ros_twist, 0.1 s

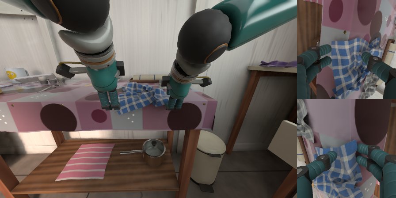R 536 -80 811, 74 1 -67, -67 -2 -74, 33, tips 0 -25 145, 12 25 147, -12 24 147. L 486 109 842, 71 13 -70, 68 12 72, 51, tips 0 35 145, 12 -33 147, -12 -34 147. Base. Head 0 20. Camera 187 0 936, 94 0 -34, 0 -100 0

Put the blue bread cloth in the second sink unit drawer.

right_twist: {linear: {x: -0.008, y: 0.000, z: 0.007}, angular: {x: 0.00, y: 0.00, z: 0.00}}
right_gripper: {position: 0.024}
right_thumb: {thumb_x: 0.000, thumb_y: 0.014, thumb_z: 0.000}
right_index: {index_x: 0.000, index_y: -0.014, index_z: 0.000}
right_middle: {middle_x: 0.000, middle_y: -0.014, middle_z: 0.000}
left_twist: {linear: {x: 0.000, y: 0.000, z: 0.000}, angular: {x: 0.00, y: 0.00, z: 0.00}}
left_gripper: {position: 0.052}
left_thumb: {thumb_x: 0.000, thumb_y: 0.000, thumb_z: 0.000}
left_index: {index_x: 0.000, index_y: 0.000, index_z: 0.000}
left_middle: {middle_x: 0.000, middle_y: 0.000, middle_z: 0.000}
cmd_vel: {linear: {x: 0.000, y: 0.000}, angular: {z: 0.00}}
head: {pan: 0.00, tilt: 0.00}
